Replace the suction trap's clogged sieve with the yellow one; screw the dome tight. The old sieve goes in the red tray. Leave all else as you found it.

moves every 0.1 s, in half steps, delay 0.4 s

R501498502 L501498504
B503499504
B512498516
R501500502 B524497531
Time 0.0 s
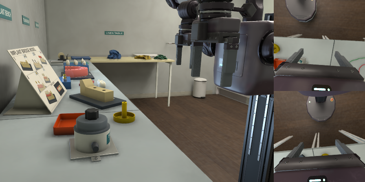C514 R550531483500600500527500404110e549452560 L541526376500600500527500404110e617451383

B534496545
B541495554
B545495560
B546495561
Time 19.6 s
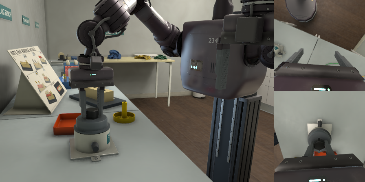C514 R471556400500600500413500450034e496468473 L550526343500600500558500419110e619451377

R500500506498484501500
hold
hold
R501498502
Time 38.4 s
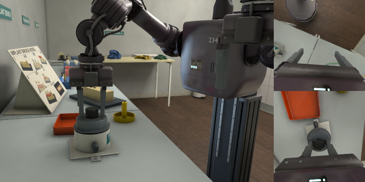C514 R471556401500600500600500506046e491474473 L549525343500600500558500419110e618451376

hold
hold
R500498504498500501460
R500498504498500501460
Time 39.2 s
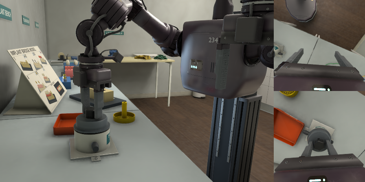C514 R471556400500600500572500431046e491474473 L549526343500600500558500419110e618451376

R501500504500500500490
R501500504499500498490
hold
hold
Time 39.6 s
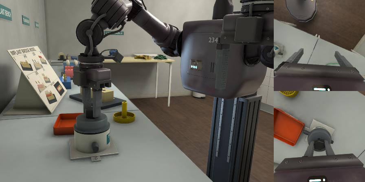C514 R471556401500600500572500431034e491474473 L549526343500600500558500419110e618451376

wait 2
R501500504500464500500
R501500504500426500500
R501500504500406500500e519480495
R501498504500396500500
R501498504500392500500
R503498503500390500500e504500494
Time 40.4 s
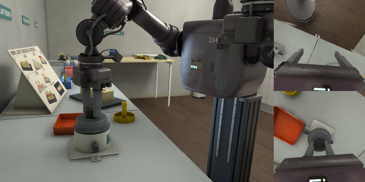C514 R471556401500600500579500439034e492473473 L549526343500600500558500419110e618451376

R503498503500390500500
R503498503500390500500e502506493
R503498503500392500500e497510493
R503498503500392500500e502506493
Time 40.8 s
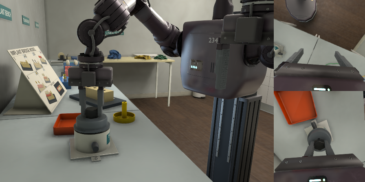C514 R471556401500600500599500511034e495468474 L549526343500600500558500419110e618451376

R503498503500390500500e503504492
R503496503500390500500e503504492
R503496503500392500500e503502492
R504496505500392500500e502504493
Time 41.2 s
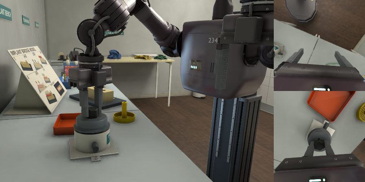C514 R470556401500600500558500581034e495469474 L549526343500600500558500419110e618451376

R504496505500390500500e502506493
R504496505500390500500e503504492
R504496505500392500500e503504492
R504496505500392500500e502504493
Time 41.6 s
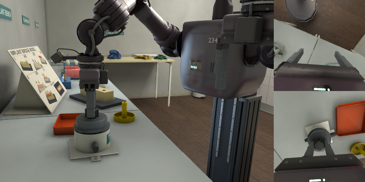C514 R470556400500600500479500598034e495468474 L549526343500600500558500419110e618451377

R504496505500392500500e503502492
R502496506500390500500e504502494
R502494506500390500500e504504494
R502494506500392500500e502504495
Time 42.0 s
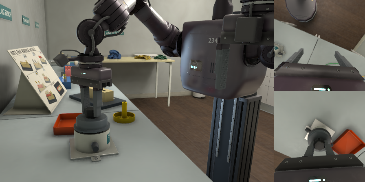C514 R470556400500600500413500550034e495468474 L549526343500600500558500419110e619451377

R502494506500392500500e500504496
R502494506498394501500e500504496
R501494504498402501500
R501498504500416500500
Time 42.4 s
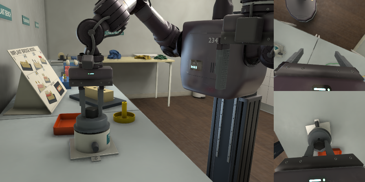C514 R471556400500600500405500469034e496468473 L549526343500600500558500419110e619451377

R501498504502450499500
hold
hold
hold
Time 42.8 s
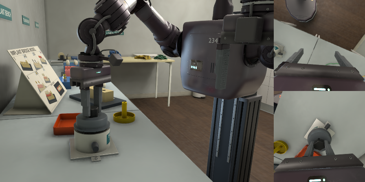C514 R471555401500600499456499410034e496467474 L549526343500600500558500419110e618451377

R501490504
R501478504
R503460503
R508446505
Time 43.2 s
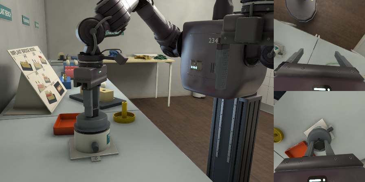C514 R471555401500600500477500403034e498466473 L549526343500600500558500419110e618451377

R530450510
R554462518
R578480526e497478531
R596494528
